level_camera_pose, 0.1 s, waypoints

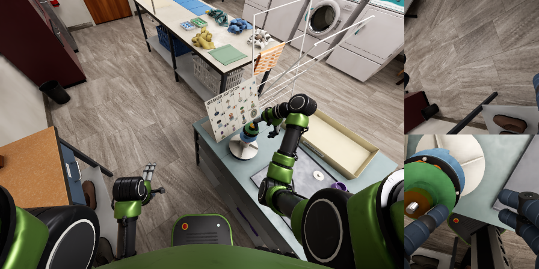R 308 645 434, 0 100 0, 87 0 -49, 51, tips 0 -33 145, 12 35 146, -12 36 146. L -233 722 209, -1 77 64, 1 64 -77, 126, tips 0 75 145, 12 -74 147, -12 -74 147. Base. Camera 915, 0 84 54, 100 0 0
R577661358500600500587500451051t500500500i500500500m500500500 L442680302499577564501564423126t500500500i500500500m500500500 B500500500

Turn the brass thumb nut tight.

R573661358500600500585500448055t500497500i500499500 L442681302499577564501564423126 B501500500
